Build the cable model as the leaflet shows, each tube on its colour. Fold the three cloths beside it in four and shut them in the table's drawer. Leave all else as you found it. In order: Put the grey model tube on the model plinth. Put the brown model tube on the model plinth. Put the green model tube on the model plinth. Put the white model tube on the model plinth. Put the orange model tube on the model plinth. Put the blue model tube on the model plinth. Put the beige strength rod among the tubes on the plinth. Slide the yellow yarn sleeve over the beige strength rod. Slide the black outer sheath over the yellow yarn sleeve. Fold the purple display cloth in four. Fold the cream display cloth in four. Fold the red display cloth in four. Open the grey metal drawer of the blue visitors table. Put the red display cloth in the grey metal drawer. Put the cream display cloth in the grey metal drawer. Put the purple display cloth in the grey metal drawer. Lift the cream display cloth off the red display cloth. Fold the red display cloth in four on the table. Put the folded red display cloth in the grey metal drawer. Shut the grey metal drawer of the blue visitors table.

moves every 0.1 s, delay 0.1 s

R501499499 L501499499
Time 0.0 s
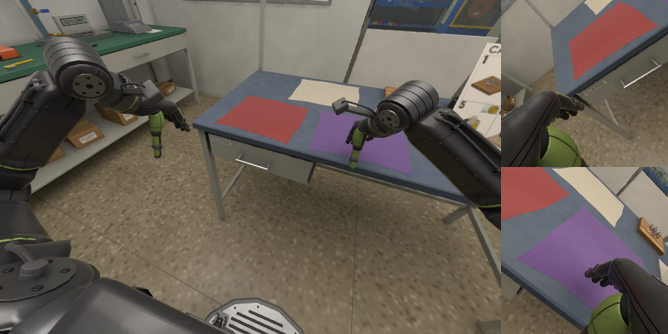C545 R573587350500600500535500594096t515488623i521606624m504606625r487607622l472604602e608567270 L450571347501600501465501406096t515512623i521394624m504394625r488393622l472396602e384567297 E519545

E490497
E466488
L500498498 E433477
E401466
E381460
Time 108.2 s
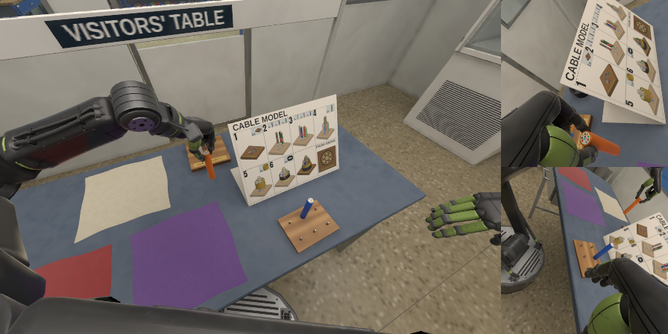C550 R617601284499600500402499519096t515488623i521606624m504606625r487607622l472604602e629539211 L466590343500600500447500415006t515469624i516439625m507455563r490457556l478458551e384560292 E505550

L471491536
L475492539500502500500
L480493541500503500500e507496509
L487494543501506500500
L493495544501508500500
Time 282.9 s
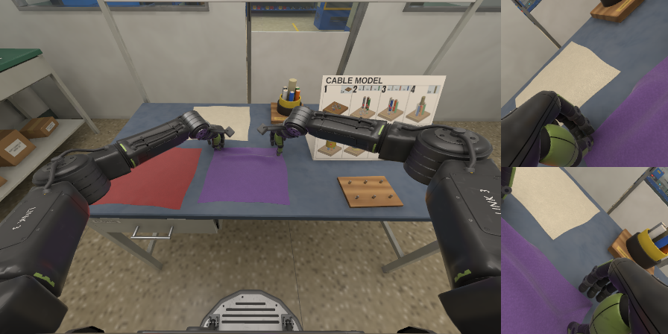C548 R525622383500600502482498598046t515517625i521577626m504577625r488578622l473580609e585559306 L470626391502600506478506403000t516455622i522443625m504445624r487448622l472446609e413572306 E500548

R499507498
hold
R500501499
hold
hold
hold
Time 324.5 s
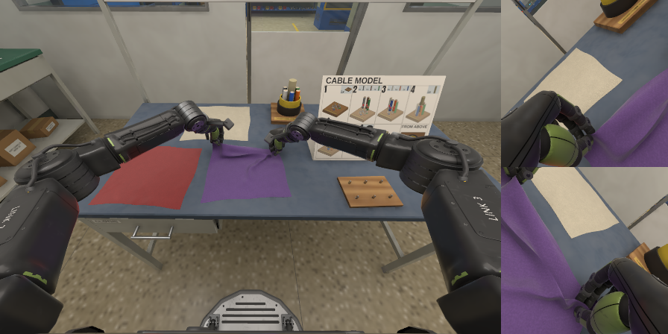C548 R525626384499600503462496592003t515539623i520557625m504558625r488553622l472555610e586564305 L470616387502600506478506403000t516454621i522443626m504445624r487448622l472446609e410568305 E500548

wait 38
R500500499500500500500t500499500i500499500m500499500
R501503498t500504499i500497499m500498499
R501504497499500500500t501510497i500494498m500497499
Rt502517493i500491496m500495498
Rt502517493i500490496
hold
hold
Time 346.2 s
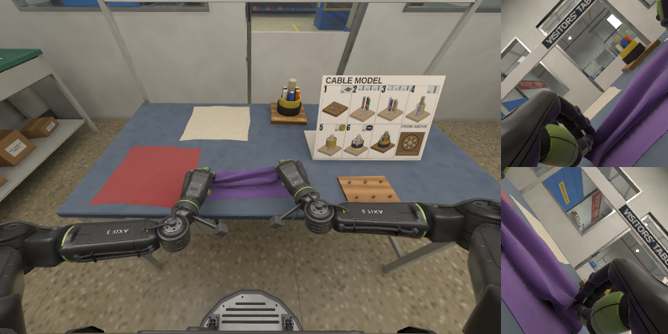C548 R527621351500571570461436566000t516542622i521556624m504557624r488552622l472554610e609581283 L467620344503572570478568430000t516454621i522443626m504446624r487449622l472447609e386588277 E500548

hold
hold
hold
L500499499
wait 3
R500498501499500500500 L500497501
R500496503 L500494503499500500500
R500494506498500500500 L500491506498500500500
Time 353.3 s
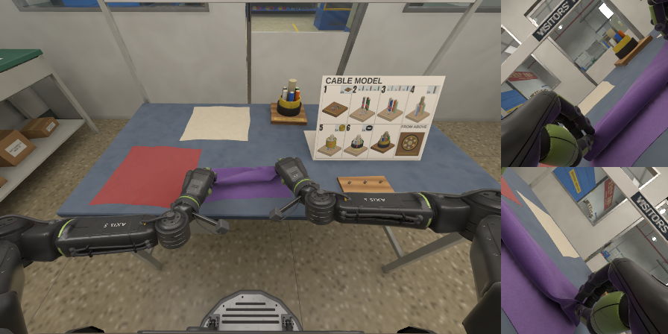C548 R526621350500580560462445574000t516542623i521556625m503557625r488551622l472554610e609578285 L469620341503578562478561424000t516454621i522443626m504446624r487449622l472447609e386587278 E500548

R501504494501500500500 L501505493
R500502496 L500503495501500500500
L500501497
R500500499
hold
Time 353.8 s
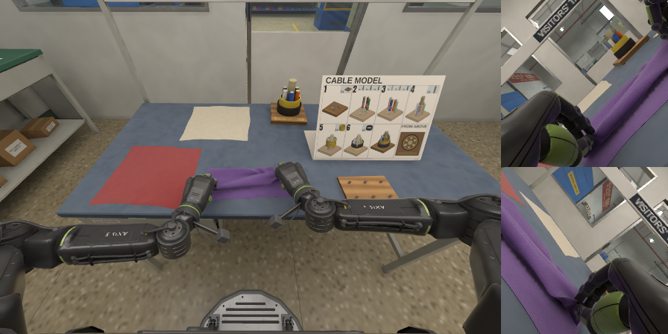C548 R526622348500579561462444573000t516542623i521556625m503557625r488551622l472554610e609579284 L469622338502577563478562425000t516454621i522443626m504446624r487449622l472447609e386588277 E500548

hold
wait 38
R500499497 L500500497
R501500495 L500500495
R501500494 L500501494
R501500493 L500501493
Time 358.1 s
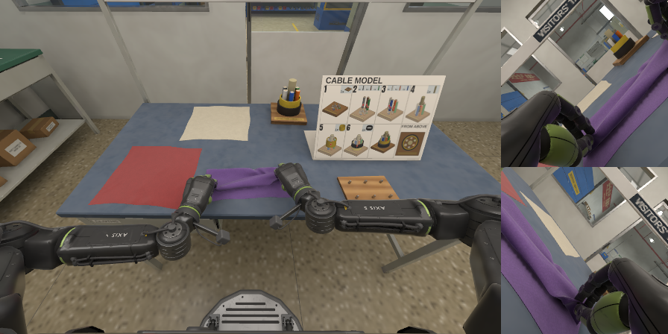C548 R526622347500579561462444573000t516542623i521556625m503557625r488551622l472554610e609579284 L469622337502578563478562425000t516454621i522443626m504446624r487449622l472447609e386588277 E500548

R500500493 L500501493
R500501493 L500501494
R501501494 L500501494
R501500494e501498500 L500501494
R501500494 L500500494501501500500
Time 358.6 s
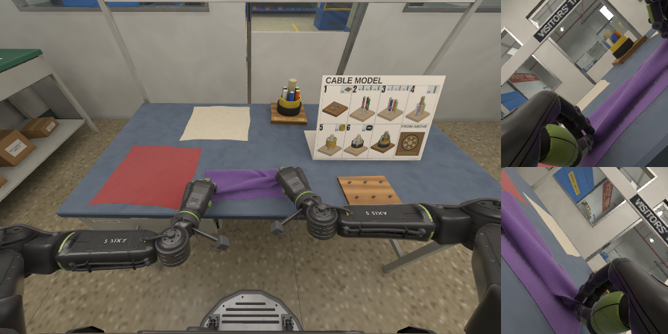C548 R527623344500579561461444573000t516542623i521556625m503557625r488551622l472554610e610580283 L469623334502578563478562425000t516454621i522443626m504446624r487449622l472447609e386589276 E500548

R500499495 L499500495
L499500496500500500500
hold
hold
L500499500
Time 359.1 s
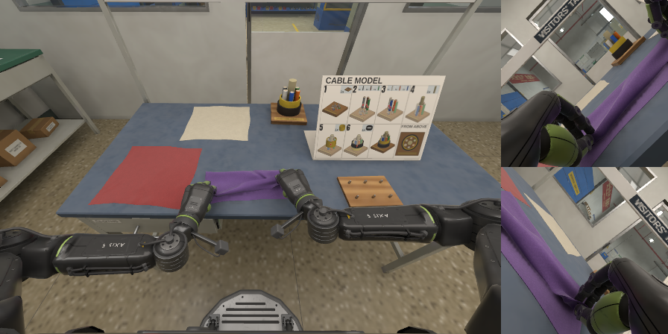C548 R527624342500579561462444573000t516542623i521556625m503557625r488551622l472554610e610580283 L469624333503577563478562425000t516454621i522443626m504446624r487449622l472447609e386590275 E500548

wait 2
R500499498500499499500
R501498497499499499500t501513495i499491497m501496499r500502500l500501500
R501497496t500503499i499498499m501500500r500506500l500505500
R501496495498500500500t500492501i500505500m500505500r500507499l500509500
R502495494497500500500t499489501i500507500m500506500r500507499l500507500
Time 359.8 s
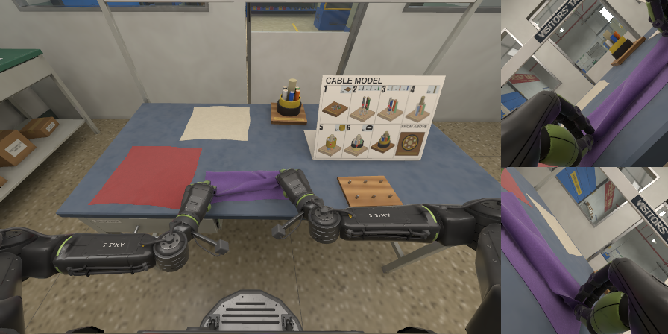C548 R527623341500580560460445574000t515541623i521556625m504557625r488554622l472556610e611579282 L469624333503577563478562425000t516454621i522443626m504446624r487449622l472447609e386590275 E500548

R503493493497500500500t500488502i500508501m500506501r500508500l500507500
R503493493497500500500i500505501l501505500
R502492494496500500500m500503500r500505501l501505500
R502492494496500500500t500499500i500501500r500503500
R502492494496500500500
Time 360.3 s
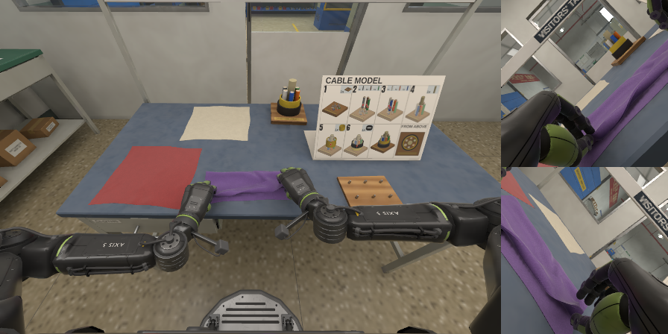C548 R528620338500584554460450577020t515529625i521564626m504564625r488564622l473566610e613575281 L468624333503577563478562425000t516454621i522443626m504446624r487449622l472447609e386590275 E500548

R503492496496500500500
R503491498496500500500
R502490498495500500500
R502490498494500500500
R503490499495500500500
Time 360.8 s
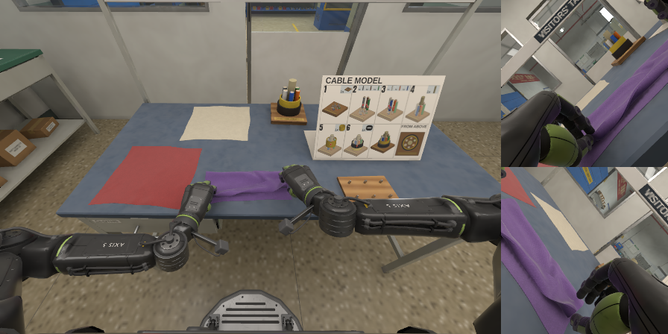C548 R529616336500588547460457581021t515529625i521565625m504565625r487565621l473567610e615571281 L468624333503577563478562425000t516454621i522443626m504446624r487449622l472447609e386590275 E500548

R503490499495500500500
R502492498496500500500
R501494498497500500500
hold
hold
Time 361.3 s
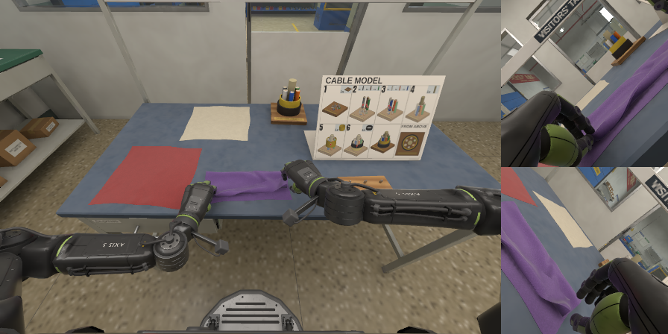C548 R530613336500592540460463584021t515529625i521565625m504565625r487565621l473567610e616567281 L468624333503577563478562425000t516454621i522443626m504446624r487449622l472447609e386590275 E500548

hold
hold
hold
hold
R500500500
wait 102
R499499499499501500500t500499500i500501500r500501500l500501500
R498499500497501500500t500497500i500503500m500502500r500502500l500503500
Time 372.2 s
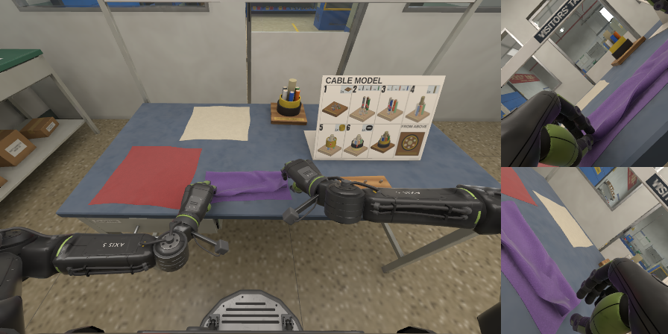C548 R530613336500592540461463584021t515529625i521565625m504565625r487565621l473567610e615567281 L468624333503577563478562425000t516454621i522443626m504446624r487449622l472447609e386590275 E500548

R497499501496501500500e496493507
R497499502495501499500t500495500i500504500m500504500r500504500l500504500
R497499503494502499500t500497500
R497500503492503500500t500495500i500504500m500505500r500505500l500505500
R496500503492503500500i500503500
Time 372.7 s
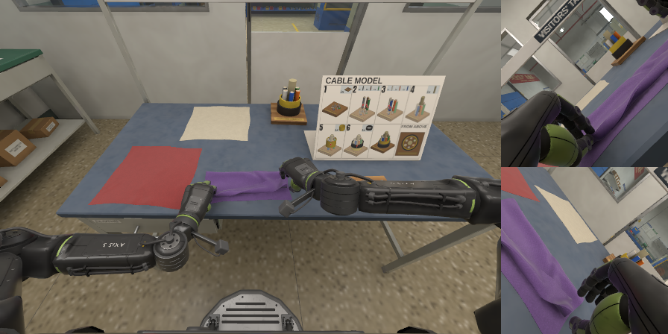C548 R529613337501595531463472588030t515524625i521569625m504569625r487570621l473572610e612564286 L468624333503577563478562425000t516454621i522443626m504446624r487449622l472447609e386590275 E500548

R496499503492503499500t500495500i500505500m500505500r500505500l500504500
R496499503492502499500l500503500
R496500503492502499500t500495500i500505500m500505500r500504500l500504500
R496500503492502499500r500503500l500504500
R496499503492503499500t500495500i500504500m500505500r500504500l500505500
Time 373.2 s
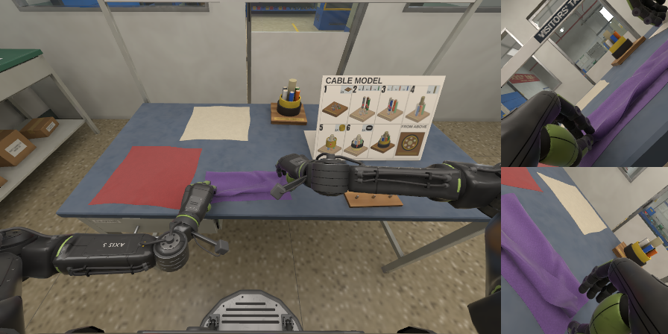C548 R527614338503599516467486593043t515518625i521576625m504576625r487576621l473578610e608562291 L469624333503577563478562425000t516454621i522443626m504446624r487449622l472447609e386590275 E500548

R496500504492503499500i500503500r500504500
R496500504492503500500t500495500i500505500m500504500r500505500l500504500
R496500503492502500500m500503500l500503500
R496500503492502499500t500495500i500505500m500504500r500505500l500504500
R496500503492503499500m500504500l500503500
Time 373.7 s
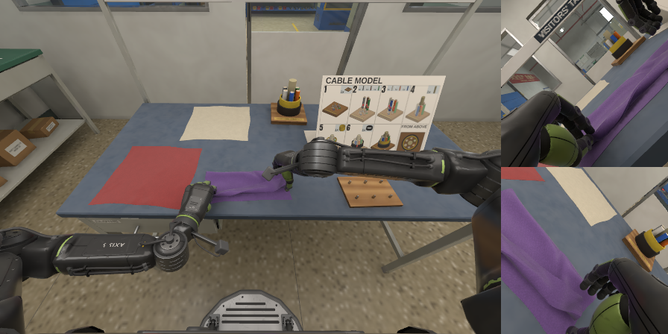C548 R525615340505600500471501596055t515512625i521582626m504581625r487582621l472584610e603560295 L469624333503577563478562425000t516454621i522443626m504446624r487449622l472447609e386590275 E500548

R496500503492503500500t500495500i500505500m500505500r500505500l500504499
R497500503492502499500m500504500l500502500e492493507
R497500503492502499500t500495500i500505500m500505500r500505500l501503499
R497501503492503499500
R497502503493503500500t500495500i500504500m500504500r500504500l500504499
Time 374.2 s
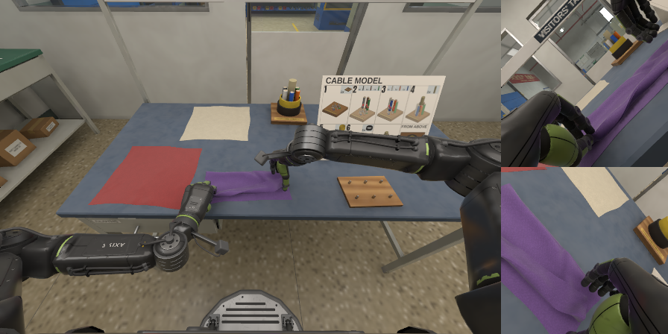C548 R523615341506599484476517596068t515506625i521588626m504588625r487589622l473589609e598558299 L469624333503577563478562425000t516454621i522443626m504446624r487449622l472447609e386590275 E500548

R497503502495502500500
R498506501496501500500i500503500m500503500r500503500l499506498
R499508500
R500509500t500498500l500503499
R500508499
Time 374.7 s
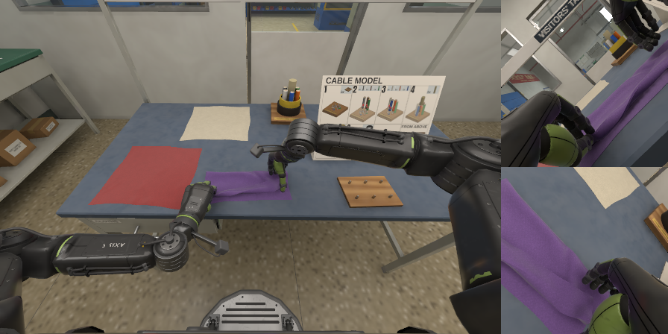C548 R522619342505597476478524595076t515502625i521592626m504592625r487593622l473592608e596560301 L469624333503577563478562425000t516454621i522443626m504446624r487449622l472447609e386590275 E500548

R500506499i500501500m500501500r500501500
R501504499
R501503499l500501500
hold
hold
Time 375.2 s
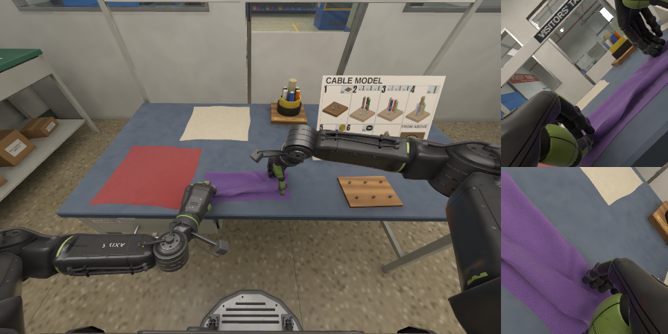C548 R522622342505597476478524595078t514500625i521593626m504593625r487594622l473594607e596561301 L469624333503577563478562425000t516454621i522443626m504446624r487449622l472447609e386590275 E500548

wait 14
R500499498
R501500496
R501500494500500499500
R501500492
R501499490
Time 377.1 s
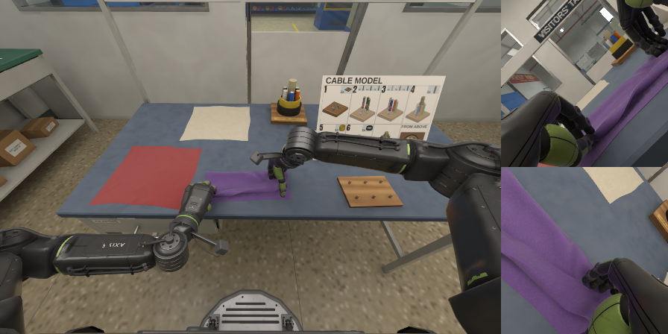C548 R522622341506597477478524595078t514500625i521593626m504593625r487594622l473594608e596561300 L469624333503577563478562425000t516454621i522443626m504446624r487449622l472447609e386590275 E500548

R502500489
R502499488
R502499488
R502499488
R502499488
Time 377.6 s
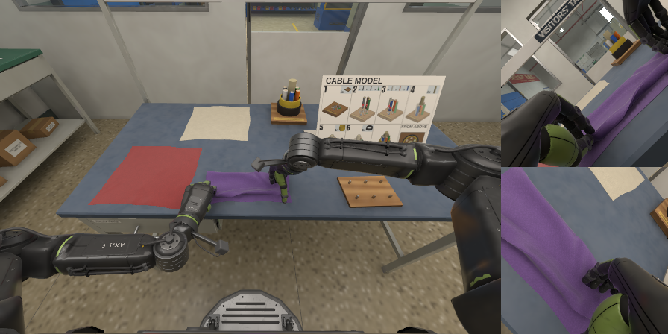C548 R523622334506597477478524595078t514500625i521593626m504593625r487594622l473594608e599562299 L469624333503577563478562425000t516454621i522443626m504446624r487449622l472447609e386590275 E500548

R501499488
R501499488
R502499488
R502499488
R502499488e503498498
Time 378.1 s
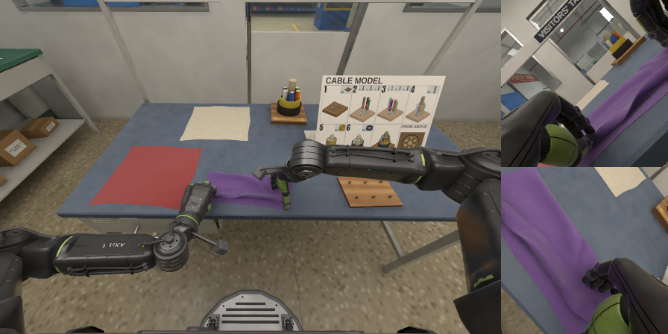C548 R523622328506597477479524595078t514500625i521593626m504593625r487594622l473594608e601562297 L469624333503577563478562425000t516454621i522443626m504446624r487449622l472447609e386590275 E500548

R501499489e502497499
R501499491
R501499493
hold
hold
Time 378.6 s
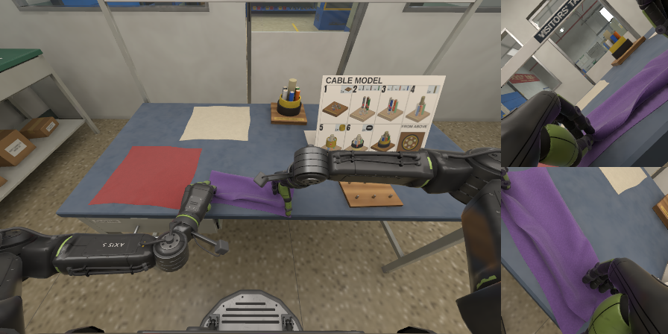C548 R524622325506597477479524595078t514500625i521593626m504593625r487594622l473594608e602562296 L469624333503577563478562425000t516454621i522443626m504446624r487449622l472447609e386590275 E500548

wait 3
R500498500t501502500m500499500r500494500l500497501
R500497500501501501500t501508500i500496500m500497500
R500495501502502501500t500503500m500496500r500497500l499499500
R500495502t500502500i500499500m500498500r500498500l499500500
R499494503502502500500t500509500i500495500m500496500r500496500l499498500
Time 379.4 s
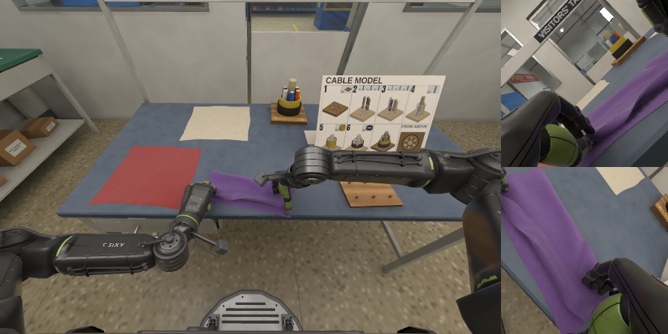C548 R524621325505597478480523595070t515505625i521590626m504590625r487589622l473588609e602561296 L468624333503577563478562425000t516454621i522443626m504446624r487449622l472447609e386590275 E500548

R499493504503503501500t500503500i500491500m500495500r500495500l500498500
R499492504503503501500t500503500m500495500r500495500l500499499
R499493505503503501500t500503500i500496500m500490500r500495500l499496499
R498495506503504501500t500503500i500495500m500495500r500495500l499497498
R498497506503504500500t500508500i500495500m500491500r500495500l499496498
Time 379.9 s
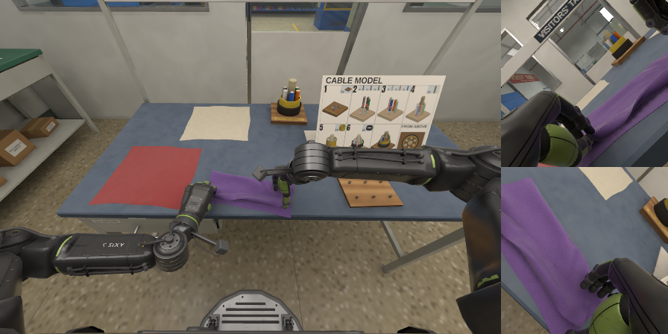C548 R523618328502598483485518597056t515510625i521582626m504582625r487582622l473581611e601560297 L468624333503577563478562425000t516454621i522443626m504446624r487449622l472447609e386590275 E500548

R498499506503504500500t500509500i500495500m500495500r500495500l500500499
R498500507504504500500t500508500i500495500m500495500r500495500l500496500
R499500507504505500500t500504500i500494500m500495500r500495500l500495500
R499500507503505500500t500504500i500494500m500495500r500495500
R498500507503504500500t500505500i500494500m500495500r500495500l500495500
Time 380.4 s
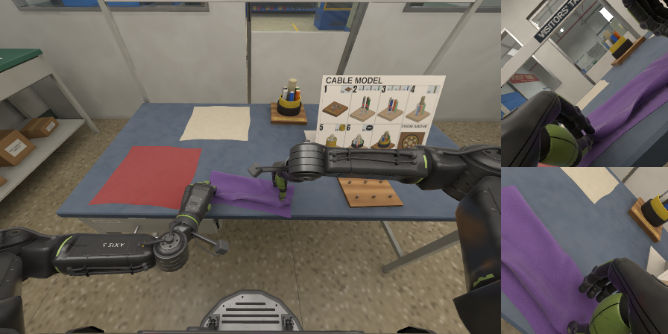C548 R522618333501599488493512599038t515520625i521573626m504573625r487574622l473575609e599561299 L469624333503577563478562425000t516454621i522443626m504446624r487449622l472447609e386590275 E500548

R498500507503504500500i500494500m500495500r500495500l500495500
R498500507503504500500t500505500i500494500m500495500r500495500l500495500
R499500506504505501500t500506500i500494500m500495500r500494500l500495500
R498501506504505501500t500506500i500494500m500495500r500495500l500495500
R498502506504504500500t500506500i500494500m500495500r500495500l500495500
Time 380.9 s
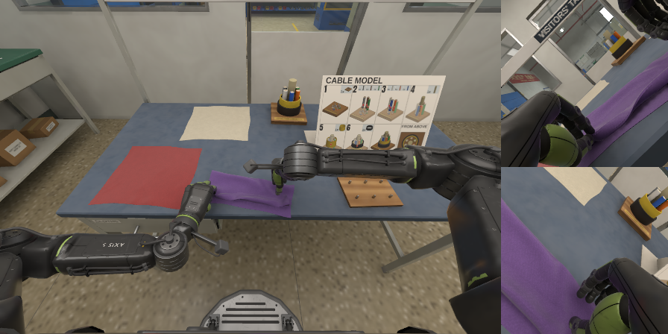C548 R521618337500600494501506600022t515527625i521564626m504566625r487566622l472568609e596563300 L469624333503577563478562425000t516454621i522443626m504446624r487449622l472447609e386590275 E500548

R499504505502503500500t500506500m500495500r500495500l500495500
R500505503501502500500t500506500i500497500m500495500r500495500l500495500e496500502
R500506501t500506498i500496499m500498500r500496500
R500505500t499502500i500498500m500497500
R500505499
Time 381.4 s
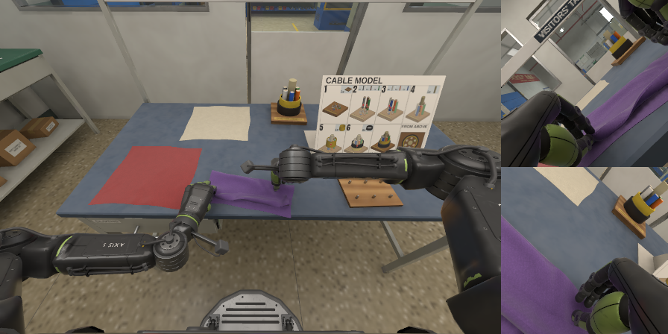C548 R520621339500600497505503600008t516535625i521558626m504559625r487560622l472561609e595564301 L469624333503577563478562425000t516454621i522443626m504446624r487449622l472447609e386590275 E500548

R500503499i500501500
R500502499
R501501499
hold
hold
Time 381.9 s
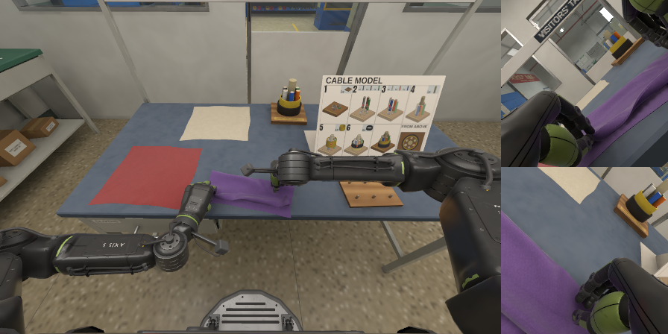C548 R520623339499600497505503600007t515536625i521558625m504557625r487559622l472561609e595565301 L469624333503577563478562425000t516454621i522443626m504446624r487449622l472447609e386590275 E500548

R500499499
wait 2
R500500499
R500501499
R500502499
R501502499
R501502499
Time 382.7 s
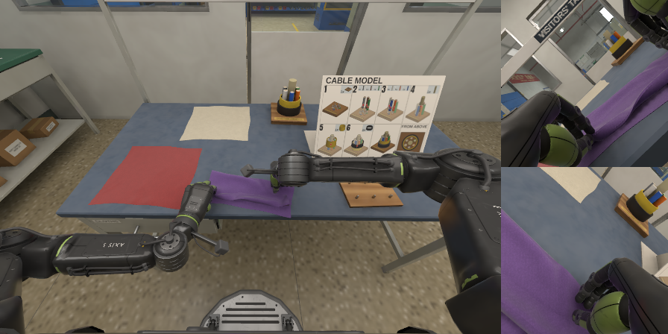C548 R520624339499600497505503600007t515536625i521558625m504557625r487559622l472561609e595566301 L469624333503577563478562425000t516454621i522443626m504446624r487449622l472447609e386590275 E500548

hold
R500501499
R500501499
R500502500
R501501500
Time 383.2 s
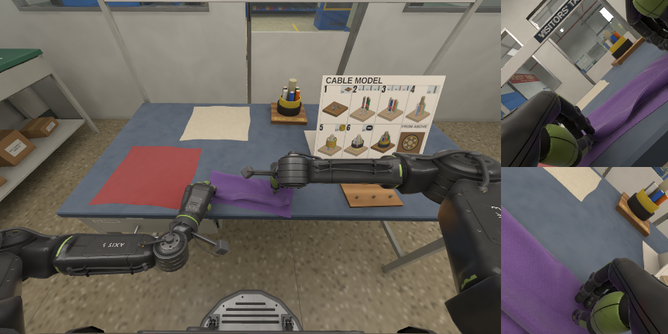C548 R520626339500600497505503600007t515536625i521558625m504557625r487559622l472561609e594566301 L469624333503577563478562425000t516454621i522443626m504446624r487449622l472447609e386590275 E500548

R501501499
R500501499
hold
R501499499t500500499
R501499499m500501500
hold
